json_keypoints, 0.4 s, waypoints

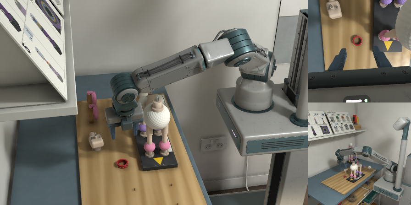R 584 247 163, 0 -34 -94, -99 -10 4, 60. Camera 680 1471 1037, -13 -84 -53, -99 15 0
{"arm": {"points": [584.5, 288.3, 276.1, 624.0, 251.5, 161.7, 544.3, 243.4, 164.9]}}

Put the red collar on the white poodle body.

{"arm": {"points": [584.8, 271.7, 138.1, 631.6, 227.2, 29.3, 552.1, 216.7, 29.0]}}
